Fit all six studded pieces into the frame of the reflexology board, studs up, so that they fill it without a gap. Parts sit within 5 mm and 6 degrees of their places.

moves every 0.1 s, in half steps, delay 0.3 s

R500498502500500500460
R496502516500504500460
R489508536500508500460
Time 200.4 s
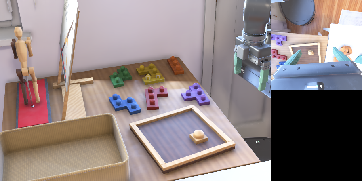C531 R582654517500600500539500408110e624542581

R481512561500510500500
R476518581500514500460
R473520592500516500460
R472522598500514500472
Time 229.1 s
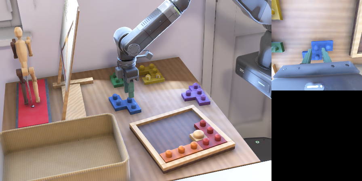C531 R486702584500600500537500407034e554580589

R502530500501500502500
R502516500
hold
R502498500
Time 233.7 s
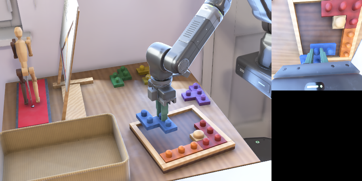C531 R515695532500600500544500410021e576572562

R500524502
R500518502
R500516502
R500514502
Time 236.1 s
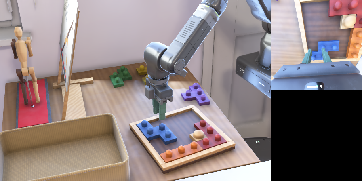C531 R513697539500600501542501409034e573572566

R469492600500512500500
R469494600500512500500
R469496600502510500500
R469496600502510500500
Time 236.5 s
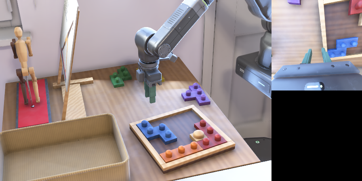C531 R505693563500600500534500406034e569569578

R469498600500510500500
R469500600500512500500
R470502598500512500500
R470506598500510500500
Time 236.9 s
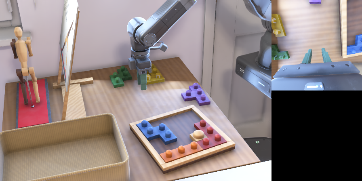C531 R498692585500600500526500403034e564568590

R469508600502510500500
R469508600502512500500
R470512598500512502500
R471516594500510502500
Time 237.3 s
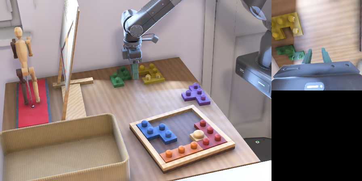C531 R491693607500600500517499402034e558571602

R476520581502510500500
R480522565502510500500
R488522542500508500500
R495520521500506500500
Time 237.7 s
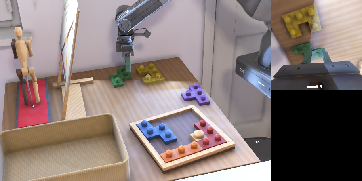C531 R484696629500600499509499400034e552577614

R500510508
hold
hold
hold
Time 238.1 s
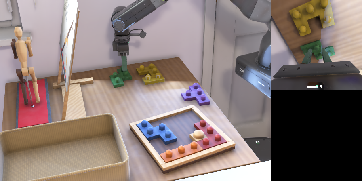C531 R481702639501600499503499400034e548582620

hold
hold
R503498497
hold
R503498497
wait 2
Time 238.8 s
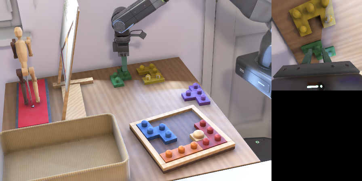C531 R481702640500600500502500400034e548583620

R502516499
R502532499
R502536499
R502528499500500502500
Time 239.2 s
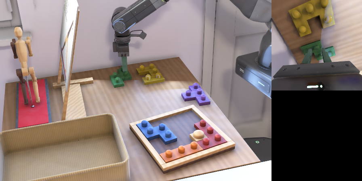C531 R481702639500600500502500400034e548583620

R502516499
hold
hold
R502498500502500500466
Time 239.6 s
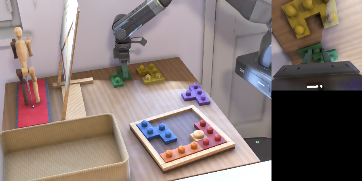C531 R481710639500600500502500400034e545587620

hold
hold
hold
hold
hold
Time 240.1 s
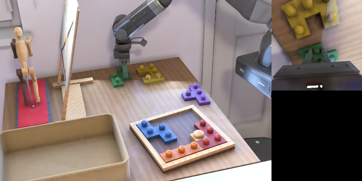C531 R481710639500600500502500400021e545587620

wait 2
R502482499
R502464499
R506444493
R513436482
R528440460
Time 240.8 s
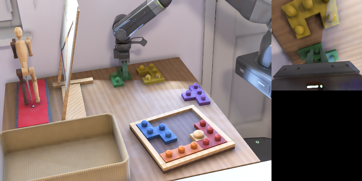C531 R481709639500600500502500400021e546586619

R546454437500498500500
R556466423500496500500
R559476418
R562482416498496500500
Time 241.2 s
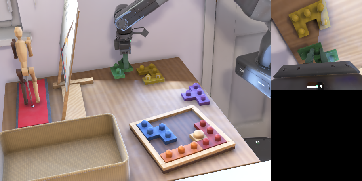C531 R484697635500600500502500400021e552577617

R562484416
R562486416500498500500
R560488414500496500500
R562490414
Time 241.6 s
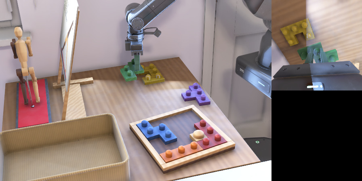C531 R496691617499600500505500400021e562567607

R562492416499496498500
R562494416
R562496416500496500500
R562498414
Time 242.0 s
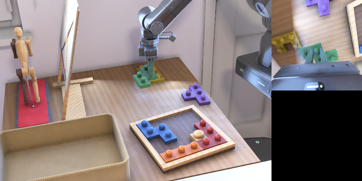C531 R510689598499600500507500400021e571560597

R560500414498496500500
R560502416498496500500
R561504418498496500500
R562506416
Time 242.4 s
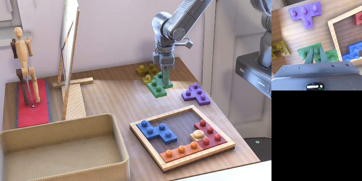C531 R523688579500600501510501401021e580557587

R559508418500496500500
R552512428
R543516443498496500500
R527518463
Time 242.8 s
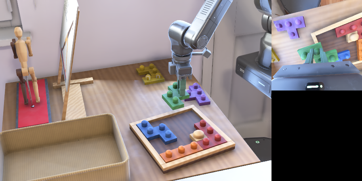C531 R536690560500600500513500401021e587555578

R515516479
R508508492
hold
R501498502
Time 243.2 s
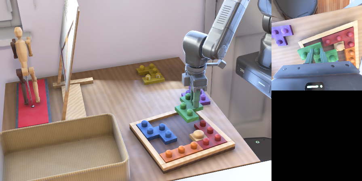C531 R546693547500600500516500401021e591557569

hold
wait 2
R499498504
hold
R501500504
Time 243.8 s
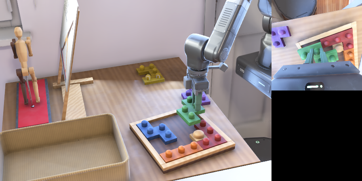C531 R546695545500600500516500401021e591558568

hold
R501498502
hold
R500506500
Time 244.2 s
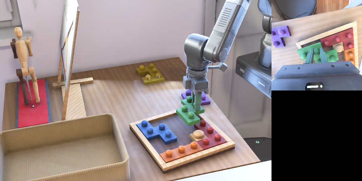C531 R546695546500600500516500401021e591558568

R500522500500498500500
R502532500
R502530500
R502526500
R501520502
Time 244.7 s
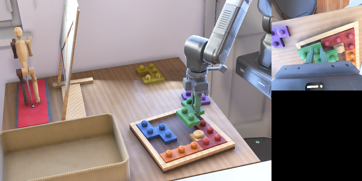C531 R546697546500600500516500401021e589560567

R501518502
R501516502500498500500
R503510503
R501504502
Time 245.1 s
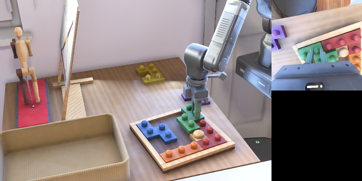C531 R546704546500600500516500401021e586564563

hold
hold
R502498500500500500510
R502498500500500500506
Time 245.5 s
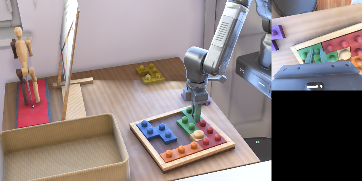C531 R546707546500600500517500402021e585565562

hold
hold
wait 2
R500500502
hold
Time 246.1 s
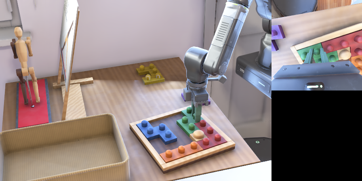C531 R547707546500600500517500402027e585565562

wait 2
R501472504500500500507
R503446511500502500500
R509440537500508500500
R515450565500514500500
R518466585500518500500
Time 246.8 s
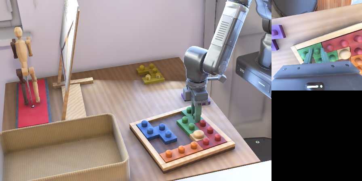C531 R546704546500600500517500402027e586564563

R520480595500520500500
R519492599500522500500
R519500599500522500500
R521508598502522500500
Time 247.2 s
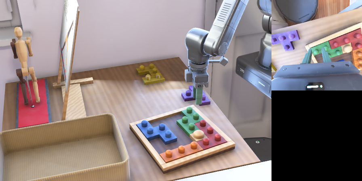C531 R549694559500600500508500400034e592554575

R520516594502522500500
R518526578500522500500
R514532561500522500500
R509530537502518500500
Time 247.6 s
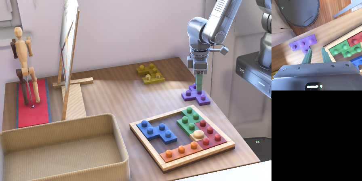C531 R553694580500600500491500400034e591551585

R504526517502512500500
R502514507
hold
hold
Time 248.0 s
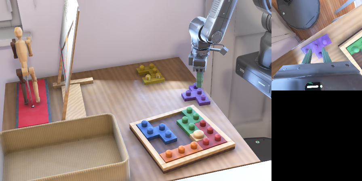C531 R556700594500600499475499403034e584553589

hold
hold
hold
hold
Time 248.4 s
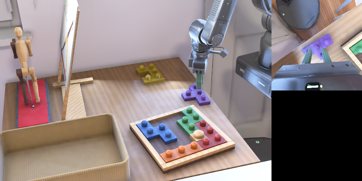C531 R556702595500600500473500404034e582554589

R500500498
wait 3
R502516500
R504532501
R502536500
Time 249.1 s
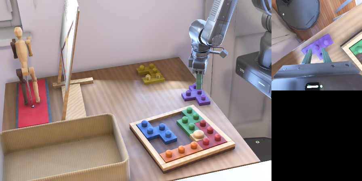C531 R556702594500600500473500404034e582555589

R502530500
R502518500
hold
hold
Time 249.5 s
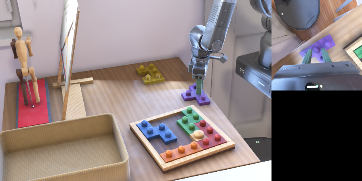C531 R556709594500600500473500404034e577559586

R500498500500500500466
hold
hold
hold
hold
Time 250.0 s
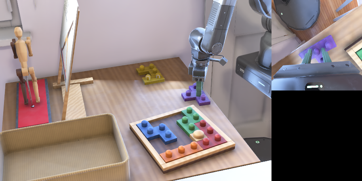C531 R556710594500600500473500404034e574561585

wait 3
R502484500
R502466500
R500446498
R496434493500498500500
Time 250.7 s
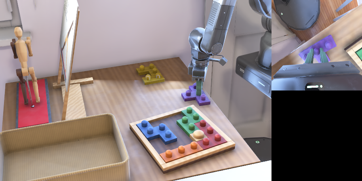C531 R556710594500600500473500404021e574561585

R489444485500488500500
R484464480500478500500
R480476472500470500500
R478480470500466500500
